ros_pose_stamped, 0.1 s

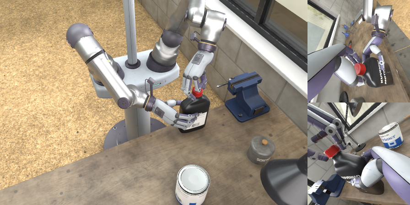R 540 67 1014, 0 95 -31, 100 0 0, 49, tips 17 18 137, 25 83 138, 5 83 138, -15 83 134. L 537 82 1118, 27 14 -95, -42 91 1, 53, tips 16 -17 137, 26 -86 138, 5 -86 138, -11 -31 88. Camera 1166 -329 1881, -62 24 -75, 35 94 0
right_pose: {position: {x: 0.5402, y: 0.0675, z: 1.0144}, orientation: {x: -0.570, y: -0.573, z: -0.417, w: 0.416}}
right_gripper: {position: 0.0487}
right_thumb: {thumb_x: 0.0167, thumb_y: 0.0179, thumb_z: 0.1369}
right_index: {index_x: 0.0254, index_y: 0.0831, index_z: 0.1381}
right_middle: {middle_x: 0.0055, middle_y: 0.0831, middle_z: 0.1375}
right_ring: {ring_x: -0.0147, ring_y: 0.0830, ring_z: 0.1338}
left_pose: {position: {x: 0.5372, y: 0.0817, z: 1.1177}, orientation: {x: -0.214, y: 0.965, z: 0.039, w: 0.149}}
left_gripper: {position: 0.0529}
left_thumb: {thumb_x: 0.0163, thumb_y: -0.0169, thumb_z: 0.1368}
left_index: {index_x: 0.0257, index_y: -0.0861, index_z: 0.1379}
left_middle: {middle_x: 0.0055, middle_y: -0.0865, middle_z: 0.1383}
left_ring: {ring_x: -0.0109, ring_y: -0.0308, ring_z: 0.0878}

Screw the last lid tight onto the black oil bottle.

right_pose: {position: {x: 0.5402, y: 0.0677, z: 1.0153}, orientation: {x: -0.570, y: -0.572, z: -0.417, w: 0.416}}
right_gripper: {position: 0.0339}
right_thumb: {thumb_x: 0.0206, thumb_y: 0.0611, thumb_z: 0.1229}
right_index: {index_x: 0.0244, index_y: 0.0591, index_z: 0.1321}
right_middle: {middle_x: 0.0055, middle_y: 0.0671, middle_z: 0.1320}
right_ring: {ring_x: -0.0157, ring_y: 0.0778, ring_z: 0.1330}
left_pose: {position: {x: 0.5387, y: 0.0804, z: 1.1189}, orientation: {x: -0.358, y: 0.919, z: 0.064, w: 0.153}}
left_thumb: {thumb_x: 0.0163, thumb_y: -0.0170, thumb_z: 0.1368}
left_index: {index_x: 0.0256, index_y: -0.0863, index_z: 0.1379}
left_ring: {ring_x: -0.0109, ring_y: -0.0309, ring_z: 0.0879}
